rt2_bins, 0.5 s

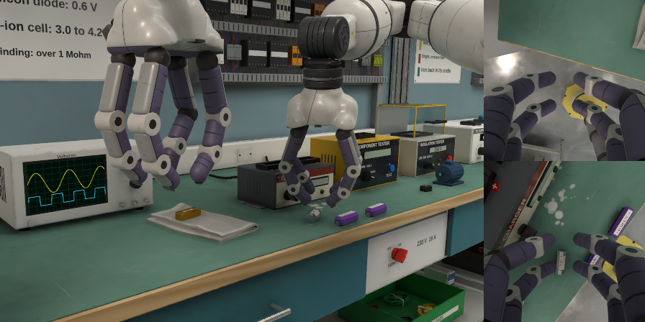R 416 -500 860, -3 -15 -99, -97 23 0, 32, tips 29 -29 235, 29 29 235, -29 29 234, -29 -29 234. L 671 -73 987, 0 0 -100, -52 -86 0, 31, tips 29 28 235, 29 -28 235, -29 -28 235, -29 28 235. Camera 535 566 1103, 5 -98 -16, -100 -6 1

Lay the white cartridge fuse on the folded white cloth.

0 138 155 127 181 116 120 214 128 128 128 128 128 128 128 128 128 128 128 128 128 127 128 128 128 128 215 128 128 128 128 128 128 128 128 128 128 128 128
